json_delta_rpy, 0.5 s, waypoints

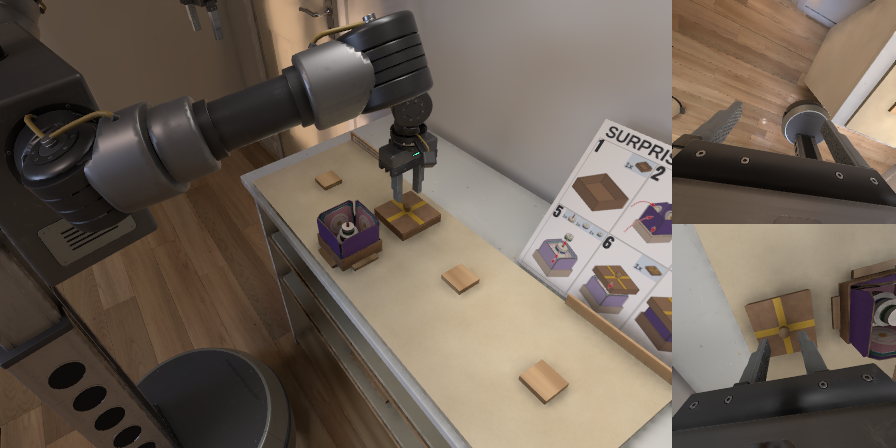R 591 -306 93, 0 0 -100, -98 18 0, 40. L 564 386 297, 0 0 -100, 0 -100 0, 110. Camera 27 -799 693, 44 59 -67, 74 -66 -10

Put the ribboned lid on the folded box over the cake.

{"right": {"position": {"x": 0.8, "y": 0.1, "z": -40.0}, "rotation": {"roll": 0.0, "pitch": -0.1, "yaw": 0.0}}, "left": {"position": {"x": 0.0, "y": 0.1, "z": -0.1}}}
